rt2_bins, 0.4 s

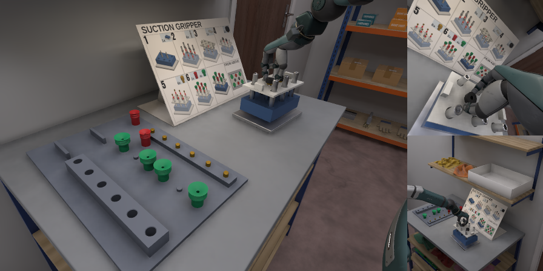R 558 -135 139, 0 0 -100, 96 -29 0, 15, tips 16 26 124, 16 66 125, 6 45 65. Base. Camera 224 507 365, 57 -62 -54, -71 -70 5

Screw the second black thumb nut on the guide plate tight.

0 128 128 128 128 128 128 239 116 135 128 139 121 128 128 128 129 128 128 128
